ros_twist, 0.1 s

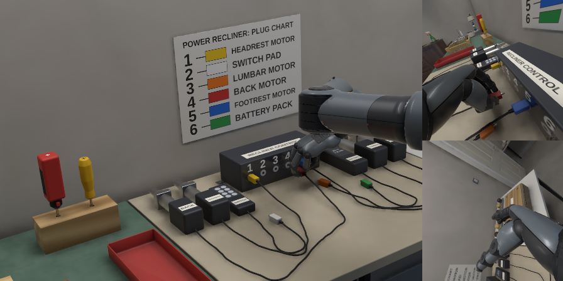R 486 -18 383, 55 83 7, 79 -50 -37, 96, tips 17 -13 122, 29 106 123, 6 107 125, -18 107 121. L 531 545 50, 19 30 -94, 69 -72 -9, 9, tips 16 -34 123, 25 -60 125, 6 -60 124, -14 -42 57. Camera -1032 382 754, 90 23 -36, 23 -97 -7

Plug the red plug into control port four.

right_twist: {linear: {x: 0.000, y: 0.000, z: 0.000}, angular: {x: 0.00, y: 0.00, z: 0.00}}
right_gripper: {position: 0.096}
right_thumb: {thumb_x: 0.000, thumb_y: 0.000, thumb_z: 0.000}
right_index: {index_x: 0.000, index_y: 0.000, index_z: 0.000}
right_middle: {middle_x: 0.000, middle_y: 0.000, middle_z: 0.000}
right_ring: {ring_x: 0.000, ring_y: 0.000, ring_z: 0.000}
left_twist: {linear: {x: 0.014, y: 0.011, z: 0.002}, angular: {x: -0.02, y: -0.07, z: 0.03}}
left_gripper: {position: 0.000}
left_thumb: {thumb_x: -0.002, thumb_y: 0.048, thumb_z: 0.059}
left_index: {index_x: 0.000, index_y: -0.028, index_z: 0.021}
left_middle: {middle_x: 0.000, middle_y: -0.029, middle_z: 0.021}
left_ring: {ring_x: -0.001, ring_y: -0.010, ring_z: -0.009}
